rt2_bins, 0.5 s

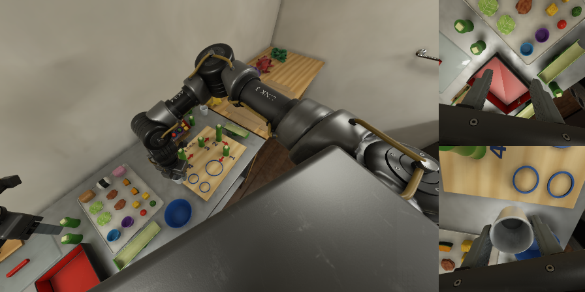R 415 -2 134, 1 1 -100, -69 -72 -1, 53. L 381 359 255, 0 0 -100, -57 -82 0, 54. Base. Camera 113 -35 712, 50 -28 -82, -49 -87 0

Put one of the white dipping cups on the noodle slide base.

0 102 86 104 128 128 128 145 128 128 128 128 128 128 130 128 128 128
